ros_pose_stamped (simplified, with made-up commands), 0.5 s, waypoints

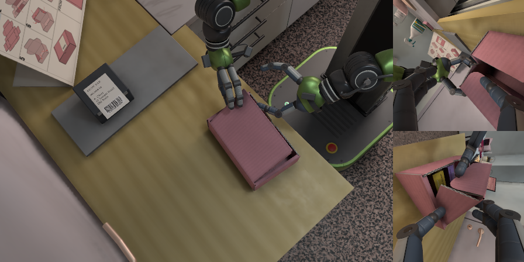R 512 -83 991, 40 81 -42, 6 44 90, 49, tips 0 -33 145, 12 33 147, -12 33 146. L 428 -51 1005, 52 -83 -20, 65 54 -53, 80, tips 0 50 146, 12 -48 147, -12 -48 147. Base. Camera 773 222 1996, -13 -29 -95, -76 65 -9
right_pose: {position: {x: 0.5123, y: -0.0827, z: 0.9909}, orientation: {x: 0.134, y: 0.832, z: 0.514, w: 0.157}}
right_gripper: {position: 0.0487}
right_thumb: {thumb_x: 0.0000, thumb_y: -0.0327, thumb_z: 0.1453}
right_index: {index_x: 0.0115, index_y: 0.0334, index_z: 0.1466}
right_middle: {middle_x: -0.0115, middle_y: 0.0328, middle_z: 0.1464}
left_pose: {position: {x: 0.4276, y: -0.0515, z: 1.0050}, orientation: {x: 0.170, y: 0.757, z: -0.447, w: 0.445}}
left_gripper: {position: 0.0805}
left_thumb: {thumb_x: 0.0000, thumb_y: 0.0495, thumb_z: 0.1456}
left_index: {index_x: 0.0115, index_y: -0.0481, index_z: 0.1467}
left_middle: {middle_x: -0.0115, middle_y: -0.0480, middle_z: 0.1465}
base: {forward: 0.0000, left: 0.0000, turn_left: 0.000}

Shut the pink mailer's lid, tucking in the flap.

right_pose: {position: {x: 0.5004, y: -0.0752, z: 0.9769}, orientation: {x: -0.059, y: 0.909, z: 0.388, w: 0.142}}
right_gripper: {position: 0.0792}
right_thumb: {thumb_x: 0.0000, thumb_y: -0.0622, thumb_z: 0.1443}
right_index: {index_x: 0.0115, index_y: 0.0336, index_z: 0.1467}
right_middle: {middle_x: -0.0115, middle_y: 0.0331, middle_z: 0.1464}
left_pose: {position: {x: 0.4248, y: -0.0517, z: 0.9930}, orientation: {x: 0.166, y: 0.759, z: -0.445, w: 0.445}}
left_gripper: {position: 0.0843}
left_thumb: {thumb_x: 0.0000, thumb_y: 0.0529, thumb_z: 0.1451}
left_index: {index_x: 0.0115, index_y: -0.0477, index_z: 0.1468}
left_middle: {middle_x: -0.0115, middle_y: -0.0483, middle_z: 0.1465}
base: {forward: 0.0002, left: -0.0003, turn_left: 0.000}
